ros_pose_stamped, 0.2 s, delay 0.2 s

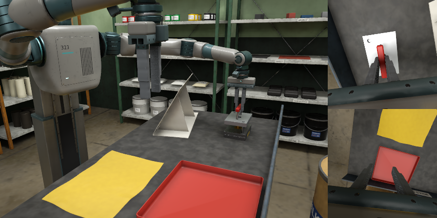R 746 -192 405, 0 0 -100, -33 94 0, 60. L 662 572 140, 0 1 -100, -98 -20 0, 18. Base. Camera 1183 -671 563, -61 73 -31, 77 63 -2
right_pose: {position: {x: 0.7459, y: -0.1923, z: 0.4051}, orientation: {x: -0.170, y: 0.986, z: 0.000, w: 0.000}}
right_gripper: {position: 0.0600}
left_pose: {position: {x: 0.6619, y: 0.5725, z: 0.1404}, orientation: {x: -0.776, y: 0.631, z: 0.001, w: 0.002}}
left_gripper: {position: 0.0178}
base: {forward: 0.0000, left: 0.0000, turn_left: 0.000}

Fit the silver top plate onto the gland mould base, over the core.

right_pose: {position: {x: 0.7449, y: -0.1926, z: 0.4058}, orientation: {x: -0.170, y: 0.986, z: 0.000, w: 0.001}}
left_pose: {position: {x: 0.6616, y: 0.5727, z: 0.1035}, orientation: {x: -0.776, y: 0.631, z: 0.002, w: 0.003}}
left_gripper: {position: 0.0003}
base: {forward: -0.0001, left: 0.0000, turn_left: 0.000}
